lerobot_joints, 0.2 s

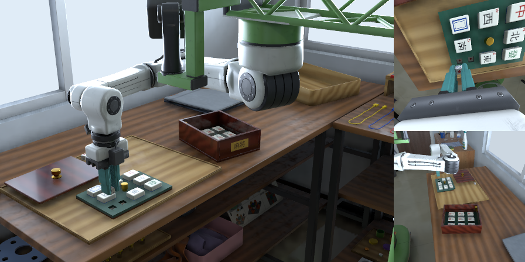R joints 20 84 -93 115 -97 90 97, 633 231 78, 0 0 -100, -3 -100 0, 15. Torso joints 311. Base. Camera -253 926 675, 60 -70 -38, -76 -65 -1
{"j1.pos": 20.4, "j2.pos": 83.6, "j3.pos": -93.5, "j4.pos": 115.1, "j5.pos": -97.2, "j6.pos": 89.7, "j7.pos": 96.7, "grip.pos": 16, "t1.pos": 311.4, "forward.pos": 0.0, "left.pos": 0.0, "turn_left.pos": 0.0}

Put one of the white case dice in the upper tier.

{"j1.pos": 20.6, "j2.pos": 82.8, "j3.pos": -94.7, "j4.pos": 115.0, "j5.pos": -98.4, "j6.pos": 89.0, "j7.pos": 96.6, "grip.pos": 7, "t1.pos": 311.3, "forward.pos": 0.0, "left.pos": 0.0, "turn_left.pos": 0.0}
